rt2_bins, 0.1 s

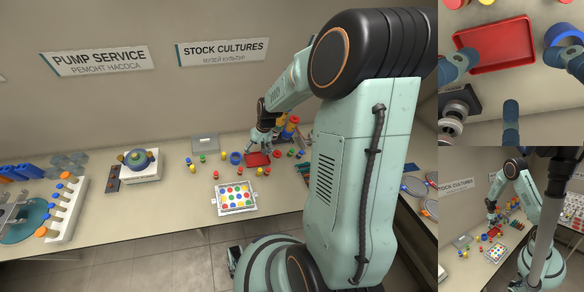R 442 -40 141, 0 -1 -100, 68 73 0, 67, tips 0 -41 146, 36 21 147, -36 21 147. Base. Head -9 54. Camera 42 199 770, 58 -9 -81, -15 -99 0

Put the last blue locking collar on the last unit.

0 134 142 120 128 128 132 136 128 128 128 128 128 128 128 128 128 128 128 128 128 128
